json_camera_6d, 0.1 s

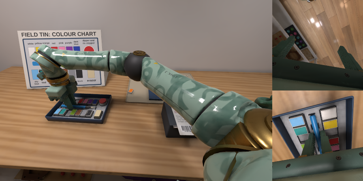R -283 64 487, -1 79 61, 7 -61 79, 16. L -340 322 11, 2 80 60, -69 44 -57, 110. Base. Head -46 37. Camera 368, 0 -79 -61
{"right": {"position": [-0.283, 0.064, 0.487], "rotation": [-0.998, -0.048, 0.049, 0.068, -0.608, 0.791], "gripper": 0.016}, "left": {"position": [-0.340, 0.322, 0.011], "rotation": [0.724, 0.402, -0.561, -0.690, 0.442, -0.574], "gripper": 0.110}, "base": [0.000, 0.000, 0.000], "head": [-0.807, 0.654]}

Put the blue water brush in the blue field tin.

{"right": {"position": [-0.282, 0.053, 0.479], "rotation": [-0.998, -0.048, 0.049, 0.069, -0.608, 0.791], "gripper": 0.027}, "left": {"position": [-0.340, 0.322, 0.011], "rotation": [0.724, 0.402, -0.561, -0.690, 0.442, -0.574], "gripper": 0.110}, "base": [0.000, 0.000, 0.000], "head": [-0.807, 0.654]}
